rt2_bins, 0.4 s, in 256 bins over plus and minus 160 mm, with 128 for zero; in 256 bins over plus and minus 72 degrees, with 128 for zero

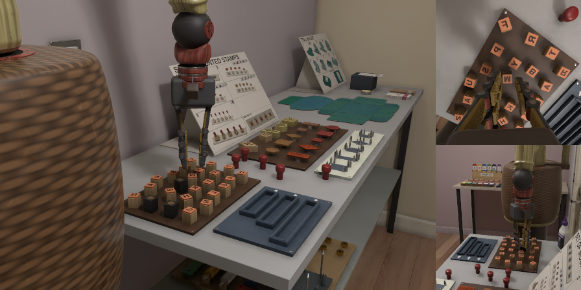R 532 44 67, -1 0 -100, 62 -78 -1, 25. Camera -181 -488 395, 79 52 -32, 55 -84 1

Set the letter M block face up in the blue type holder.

0 128 129 112 128 128 128 208
